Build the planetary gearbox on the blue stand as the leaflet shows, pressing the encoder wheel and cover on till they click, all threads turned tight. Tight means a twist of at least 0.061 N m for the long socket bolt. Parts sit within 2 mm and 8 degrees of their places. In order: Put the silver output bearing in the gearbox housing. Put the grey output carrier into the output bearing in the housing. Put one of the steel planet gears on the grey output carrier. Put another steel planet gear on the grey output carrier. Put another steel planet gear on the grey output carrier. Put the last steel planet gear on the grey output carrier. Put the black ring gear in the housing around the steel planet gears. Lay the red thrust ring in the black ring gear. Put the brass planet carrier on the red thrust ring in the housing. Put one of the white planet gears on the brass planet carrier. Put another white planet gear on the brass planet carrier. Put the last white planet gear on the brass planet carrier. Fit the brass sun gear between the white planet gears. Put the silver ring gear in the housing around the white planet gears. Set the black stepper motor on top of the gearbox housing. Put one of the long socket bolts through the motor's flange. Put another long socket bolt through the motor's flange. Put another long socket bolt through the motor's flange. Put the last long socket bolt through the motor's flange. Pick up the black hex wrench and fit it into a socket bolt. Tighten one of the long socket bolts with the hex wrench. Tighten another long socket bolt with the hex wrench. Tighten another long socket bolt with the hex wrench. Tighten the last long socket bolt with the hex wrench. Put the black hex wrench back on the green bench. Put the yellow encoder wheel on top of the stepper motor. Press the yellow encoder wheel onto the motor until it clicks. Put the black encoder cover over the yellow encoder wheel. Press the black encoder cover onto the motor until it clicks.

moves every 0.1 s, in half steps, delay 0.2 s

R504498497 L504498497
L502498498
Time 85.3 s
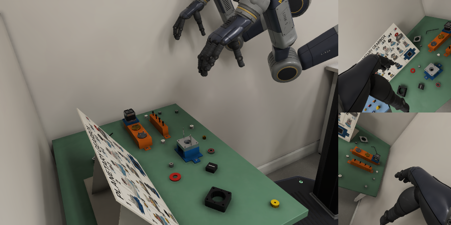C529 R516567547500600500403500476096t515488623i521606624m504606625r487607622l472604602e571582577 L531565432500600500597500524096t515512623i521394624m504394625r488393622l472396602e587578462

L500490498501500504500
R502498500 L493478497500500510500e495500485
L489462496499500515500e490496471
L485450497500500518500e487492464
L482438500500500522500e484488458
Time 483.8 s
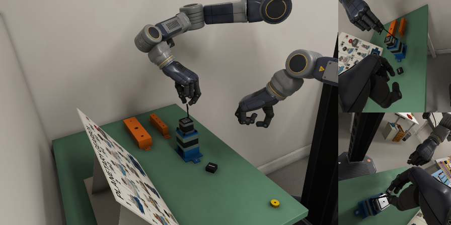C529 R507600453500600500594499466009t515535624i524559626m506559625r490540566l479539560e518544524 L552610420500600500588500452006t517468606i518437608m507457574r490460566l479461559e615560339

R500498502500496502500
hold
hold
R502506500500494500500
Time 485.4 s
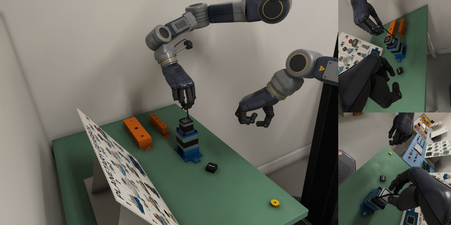C529 R504603454500600501544501410010t515534624i524559626m506559625r490540566l479539560e526546542 L553610421500600500588500452006t517468606i518437608m507457574r490460566l479461559e615560339

R496498511498572502500t501501500e520422520
R498498511500562500500m500500499e511418502
R498500513500558500500e507428493
R502500512500556500500e503466495
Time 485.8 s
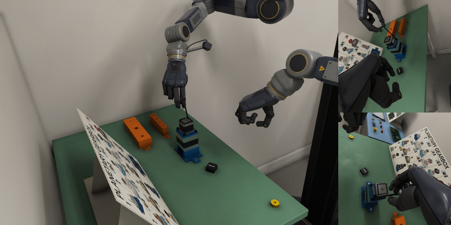C529 R501603457500600501478500402011t515533625i524559626m506560626r490540566l479539560e534533552 L553610421500600500588500452006t517468606i518437608m507457574r490460566l479461559e615560339

R506500511500558500500t500501500m500499500e502522508
R504498511500560500500m500499500e501566516
R500498512500560500500e495582507
R503498514500570502500
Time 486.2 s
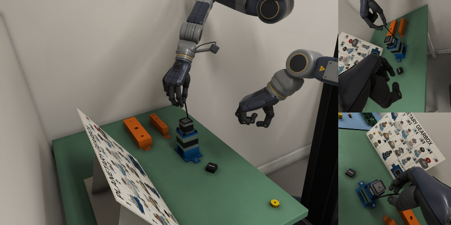C529 R501604459500600501440501420011t515534625i524559626m506560625r490540566l479539560e535526552 L553610420500600500588500452006t517468606i518437608m507457574r490460566l479461559e615560339

R509498515500586502500
R513500514500598502500t500501499e451538436
R517500513502608500500e438528412
R520500510502608500500t500501499e438518394
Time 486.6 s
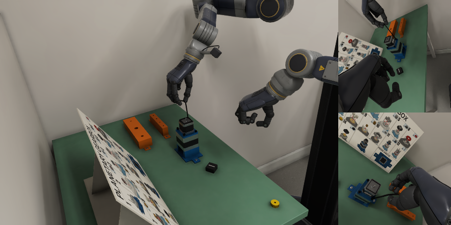C529 R502603462500600500407500462010t515534625i524559626m506560625r490540566l479539560e532540551 L553610421500600500588500452006t517468606i518437608m507457574r490460566l479461559e615560339

R520498506502594502500e450504400
R517498505504566499500e468502431
R513496504504508499500e493494483
R509492502502452500500e516472538
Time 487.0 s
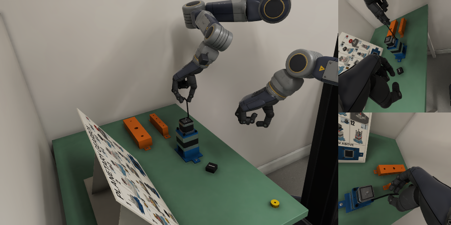C529 R505603464499600499407500536010t515534624i524559626m506560625r490540566l479539560e521544532 L552610420500600500588500452006t517468606i518437608m507457574r490460566l479461559e615560339

R507486503500412498500t500500501e539458586
R507482503500394498500e564458608
R507484503500392500500e576462605
R506490501500398500500e574464587
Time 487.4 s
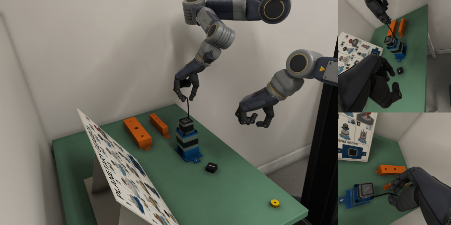C529 R507602465500600500401500513009t515535624i524559626m506559625r490540566l479539560e524539538 L553610420500600500588500452006t517468606i518437608m507457574r490460566l479461559e615560339

R504494501500410500500e561464559
R502498502498426500500
R502498502498436500500
R502498502498438500500
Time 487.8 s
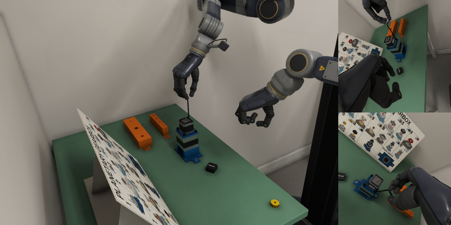C529 R508600465500600502418501442010t515534625i524559626m506559625r490540566l479539560e538531556 L553610421500600500588500452006t517468606i518437608m507457574r490460566l479461559e615560339

R502498502498440500500
R501498504498440500500e503522504
R502498502500440500500
R502498502500436500500
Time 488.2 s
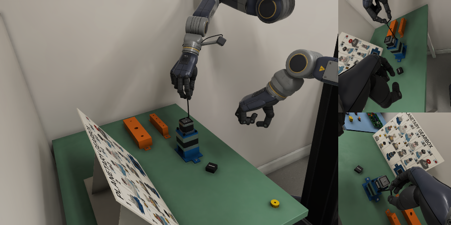C529 R508600465500600501454501411009t515534625i524559626m506559625r490540566l479539560e543527560 L553610420500600500588500452006t517468606i518437608m507457574r490460566l479461559e615560339

R502498502500422498500e474568483
R503500504500406498500e458552463
R503500504500394500500
R500500502500386500500e432524422
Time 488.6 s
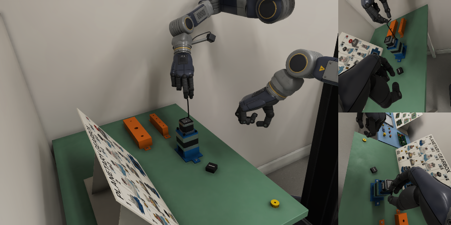C529 R508600466500600501502501400009t515535625i524559626m506559625r490540566l479539560e541539559 L553610421500600500588500452006t517468606i518437608m507457574r490460566l479461559e615560339

R500500502500382500500e429504408
R500498502502382502500
R498498502502396502500e447486408
R498498502502416502500
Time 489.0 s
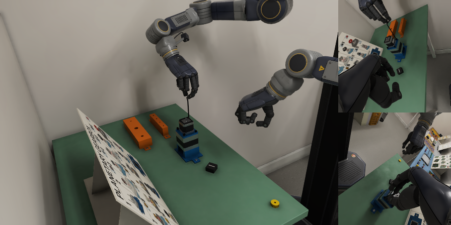C529 R508600467500600499575499434009t515535625i524559626m506559625r490540566l479539560e528544545 L552610421500600500588500452006t517468606i518437608m507457574r490460566l479461559e615560339

R500498502502446502500
hold
hold
hold
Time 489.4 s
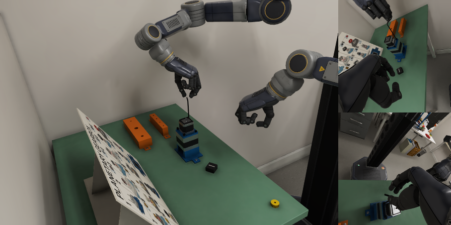C529 R507600467500600500600500490009t515535625i524559626m506559625r490540566l479539560e520543530 L553610420500600500588500452006t517468606i518437608m507457574r490460566l479461559e615560339

R502500500500500500500
R502502500500498500500
R500506500500494500500
R500512500500492500500
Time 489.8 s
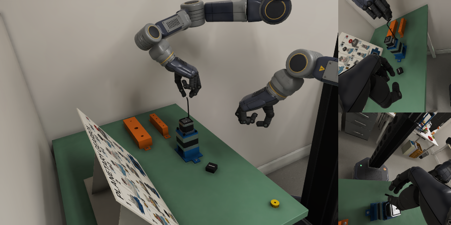C529 R507600467500600500600500492009t515535625i524559626m506559625r490540566l479539560e520543529 L553610421500600500588500452006t517468606i518437608m507457574r490460566l479461559e615560339

R500516502500494500500
R502516502500506500500
R502508500500534500500e511504524
R506502499500566502500e522504551
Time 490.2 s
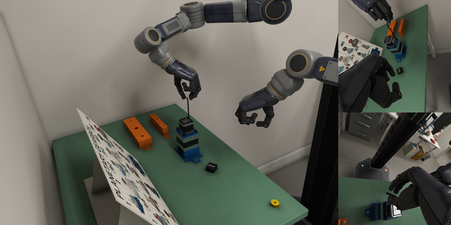C529 R507602467500600500600500496009t515535625i524559626m506559625r490540566l479539560e519544528 L553610420500600500588500452006t517468606i518437608m507457574r490460566l479461559e615560339

R514500499500594502500
R522498498500610500500e555512593
R525496491498618500500e566498595
R528498484498616500500e568492585
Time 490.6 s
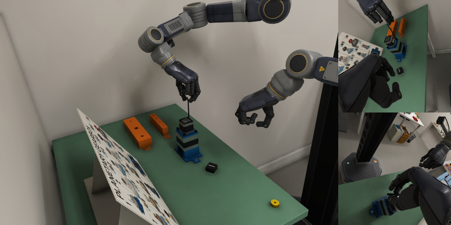C529 R508604467499600501588501453010t515534625i524559626m506559625r490540566l479539560e524546538 L552610420500600500588500452006t517468606i518437608m507457574r490460566l479461559e615560339

R525498481498608500500e557480564
R518498478498600502500t500500499e539446541
R512498479498584502500e518420517
R509498482498564500500e501418496
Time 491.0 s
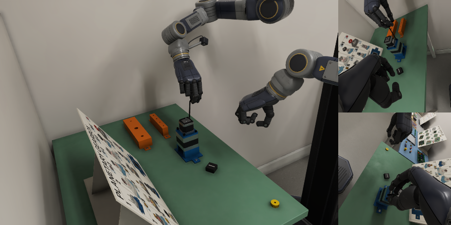C529 R513604464500600501524501403010t515534625i524559626m506559625r490540566l479539560e537544556 L553610421500600500588500452006t517468606i518437608m507457574r490460566l479461559e615560339

R507498484498554500500e493434483
R507498486500552500500t501501500e489476484
R507498484500554500500e487532494
R501498484498562500500e482566489
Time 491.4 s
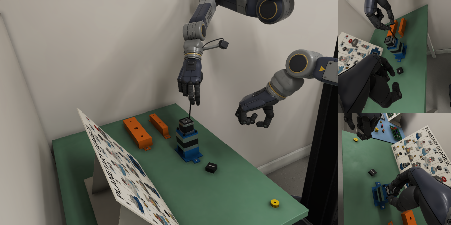C529 R514604460500600501471501404010t515534624i524559626m506559625r490540566l479539560e539527556 L552610420500600500588500452006t517468606i518437608m507457574r490460566l479461559e615560339

R495498483498570502500
R492498481500576502500
R489498478500588502500
R483500477500604500500e426542384
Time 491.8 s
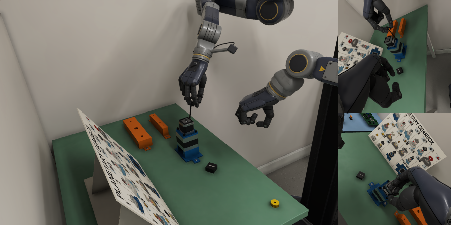C529 R514604457500600500432501427010t515534624i524559626m506559625r490540566l479539560e535537554 L553610421500600500588500452006t517468606i518437608m507457574r490460566l479461559e615561339

R478500482500614500500e432536363
R475500487502618502500e446528358
R480500492504604501500e460496379
R483498497504580499500t500501501e476468409
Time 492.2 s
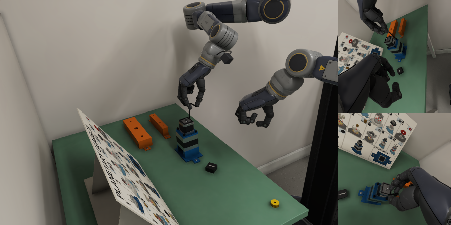C529 R510604452501600499400500492010t515534624i524559626m506559625r490540566l479539560e521547532 L552610420500600500588500452006t517468606i518437608m507457574r490460566l479461559e615560339

R490494502502526500500e492470469
R498492502500468500500e503472528
R505486503500422500500e516464570
R507480503500396500500t500500499e531460606
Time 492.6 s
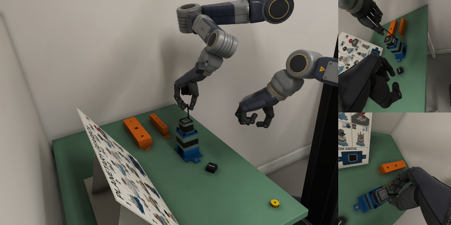C529 R506603451500600500410500544010t515534625i524559626m506559625r490540566l479539560e516544515 L552610420500600500588500452006t517468606i518437608m507457574r490460566l479461559e615560339

R507484503500388500500e546468619
R507490503500390500500e555472612
R504494501498402500500t500499500e552474590
R504496501498416500500
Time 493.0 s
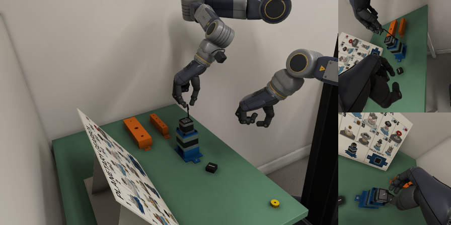C529 R507601451501600501403501476009t515535624i524559626m506559625r490540566l479539560e522536534 L553610421500600500588500452006t517468606i518437608m507457574r490460566l479461559e615560339

R504498501498426500500
R502498502498432500500
R500498502498434498500
R501498504500436498500
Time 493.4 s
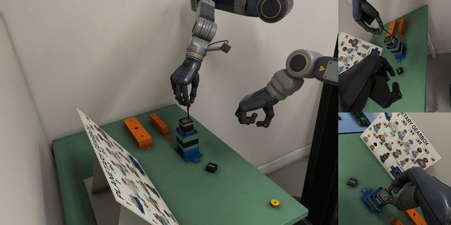C529 R508600452500600501437501422010t515534624i524559626m506559625r490540566l479539560e531530548 L553610420500600500588500452006t517468606i518437608m507457574r490460566l479461559e615560339

R502498502498436500500e498538502
R502498502498430500500
R503498504500420500500
R503498504500410500500
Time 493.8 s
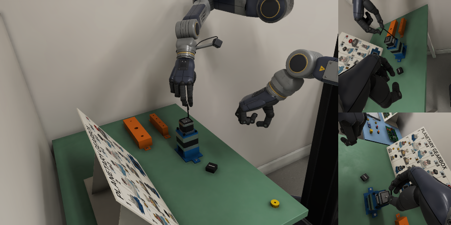C529 R507600452500600501481501402010t515534624i524559626m506559625r490540566l479539560e532533551 L553610420500600500588500452006t517468606i518437608m507457574r490460566l479461559e615560339

R502500502500398500500e457534435
R500500502500388500500
R498498502500384500500e447504398
R500498502502384500500
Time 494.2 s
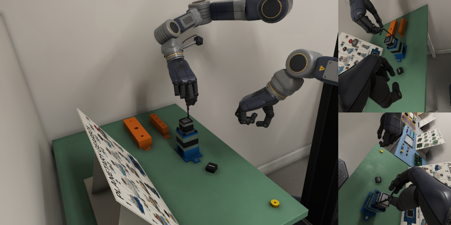C529 R507600453500600500545500411010t515534624i524559626m506559625r490540566l479539560e527545543 L552610421500600500588500452006t517468606i518437608m507457574r490460566l479461559e615560339

R500498502502400502500e464486401
R500500502502422502500
R500498502502454502500
hold
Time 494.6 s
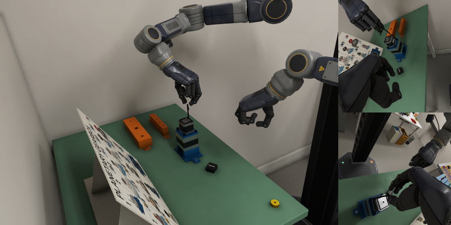C529 R507600453501600499596499472010t515534624i524559626m506559625r490540566l479539560e517545522 L552610420500600500588500452006t517468606i518437608m507457574r490460566l479461559e615560339

R500500502500496502500
hold
hold
R502504500500498500500
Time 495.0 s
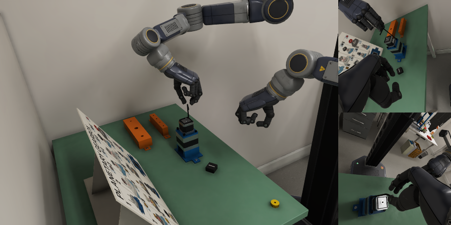C529 R507600453500600500600500493010t515534624i524559626m506559625r490540566l479539560e516544517 L553610420500600500588500452006t517468606i518437608m507457574r490460566l479461559e615560339

R502510500500494500500
R502516500
R504516499500504500500
R504510501500530500500e504506520
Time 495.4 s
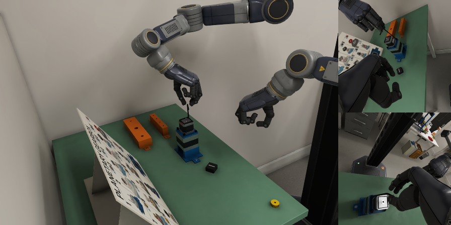C529 R506601453500600500600500496010t515534624i524559626m506559625r490540566l479539560e516545516 L553610420500600500588500452006t517468606i518437608m507457574r490460566l479461559e615560339

R505502503500558500500e512506549
R501500504500588500500
R494500503500608502500e535512593
R485498505498618502500e544500599
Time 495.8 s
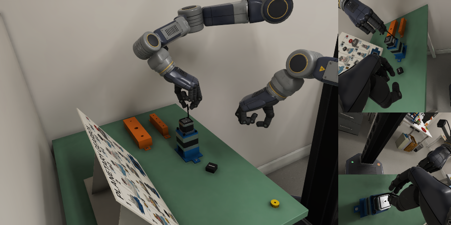C529 R507603453500600500597500474010t515534624i524559626m506559625r490540566l479539560e517546521 L553610420500600500588500452006t517468606i518437608m507457574r490460566l479461559e615560339

R481498508498618500500e549494592
R484498511498612500500e551482584
R486496513498606500500e546462568
R491496514498590500500t500501500e533436544
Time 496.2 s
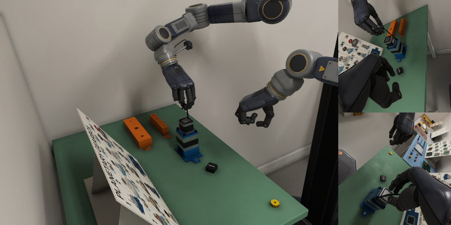C529 R504604454500600501545501411010t515534624i524559626m506559625r490540566l479539560e526547542 L553610421500600500588500452006t517468606i518437608m507457574r490460566l479461559e615560339

R494498513498572502500e521426524
R498500511500562502500e512422508
R500498510500560500500e505426493
R502498512500558500500e503458493
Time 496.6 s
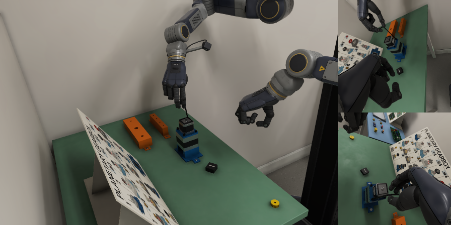C529 R501604457500600500479500402010t515534625i524559626m506559625r490540566l479539560e534535552 L553610421500600500588500452006t517468606i518437608m507457574r490460566l479461559e615560339

R504500511500558500500e504516507
R504500511500560500500e501564514
R502498512500562500500e495578507
R503498514500572500500
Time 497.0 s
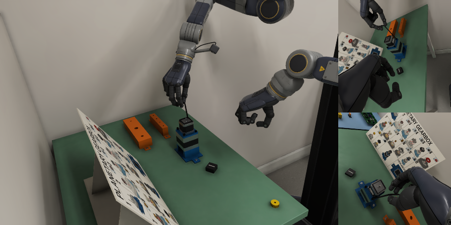C529 R501604459500600501440501420010t515534625i524559626m506559625r490540566l479539560e535527553 L553610420500600500588500452006t517468606i518437608m507457574r490460566l479461559e615560339

R507498515500588502500
R513498514500600502500e450538434
R517500513502610500500e439536406
R521500512502610500500e441532395
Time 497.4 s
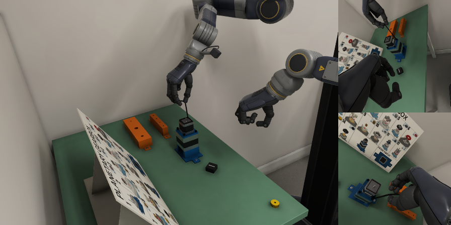C529 R502604462501600500407500463010t515534625i524559626m506559625r490540566l479539560e532541551 L552610421500600500588500452006t517468606i518437608m507457574r490460566l479461559e615560339

R520500508502594500500e452506403
R517498505504556499500e469476435
R511494502504496499500e494466489
R509490502502442500500e520460549
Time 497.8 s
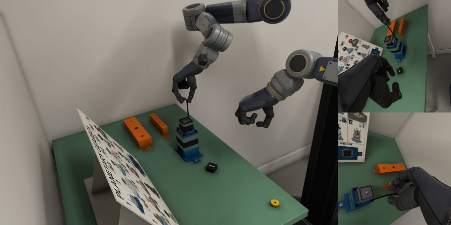C529 R505604465500600499408500538010t515534625i524559626m506559625r490540566l479539560e521546532 L552610420500600500588500452006t517468606i518437608m507457574r490460566l479461559e615560339

R507482503500406500500e547452593
R507480503500392500500e568456605
R507488503500396500500e575464599
R506492501500402498500
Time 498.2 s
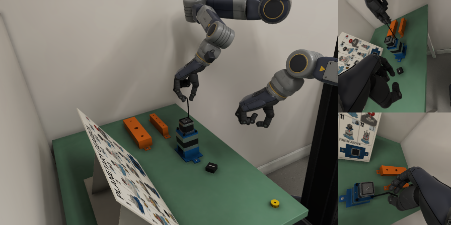C529 R507602465500600500400500508009t515535624i524559626m506559625r490540566l479539560e524537540 L553610420500600500588500452006t517468606i518437608m507457574r490460566l479461559e615560339

R504496501500416500500
R502498502498430500500
R502498502498438500500
R502496502498440500500
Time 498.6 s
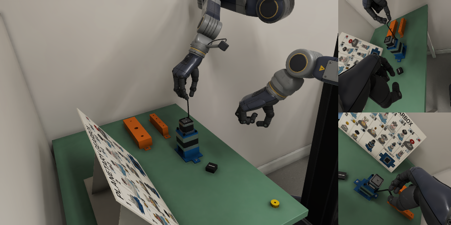C529 R508600465500600502420501440009t515535624i524559626m506559625r490540566l479539560e538530557 L553610421500600500588500452006t517468606i518437608m507457574r490460566l479461559e615560339

R502496502498440500500e509490504
R500498502498442500500
R500498502498442500500
R504498501500438498500
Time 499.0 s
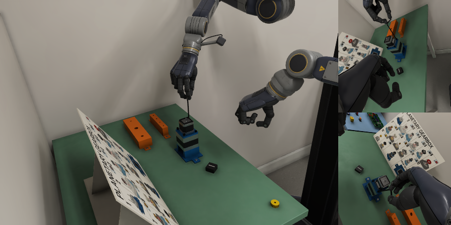C529 R508600466500600501455501411009t515535624i524559626m506559625r490540566l479539560e543525559 L553610420500600500588500452006t517468606i518437608m507457574r490460566l479461559e615560339

R505500503500424500500e474566483
R503500504500408500500
R500498502500396500500e441540440
R500498502500386500500e432518424
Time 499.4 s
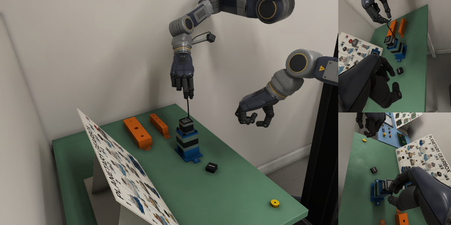C529 R508600466500600500501500400009t515535624i524559626m506559625r490540566l479539560e541538559 L553610421500600500588500452006t517468606i518437608m507457574r490460566l479461559e615560339

R500500502500382500500
R500500502502382502500e434494401
R498498502502394502500
R498498502502414502500e463488424
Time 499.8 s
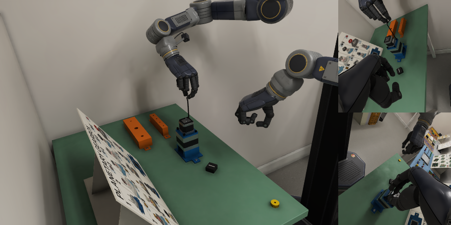C529 R508600467500600499574499433009t515535624i524559626m506559625r490540566l479539560e528545545 L552610421500600500588500452006t517468606i518437608m507457574r490460566l479461559e615560339

R500500500502444502500
R500500502502476502500
hold
R502498502
